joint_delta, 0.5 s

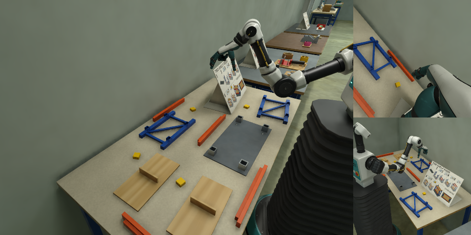R joints 55 -11 93 -12 -110 -1, 589 -161 322, 0 0 -100, 100 0 0, 96, tips 15 -12 123, 23 105 124, 6 106 125, -10 40 69, -22 38 62. Torso joints 414. Base. Camera 504 877 679, 26 -79 -56, -95 -31 0

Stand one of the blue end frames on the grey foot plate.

R416600599733473380457t500526501i500473501m500476500r500501497l500500498
